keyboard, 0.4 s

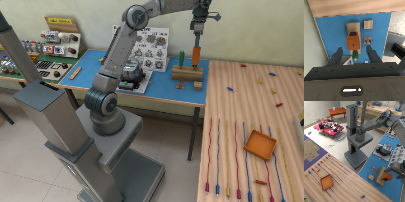R 220 562 984, 0 100 0, -22 0 -97, 65. Base. Camera 824, -4 72 69, 100 6 0

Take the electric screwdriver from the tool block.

> d2 f21 w3
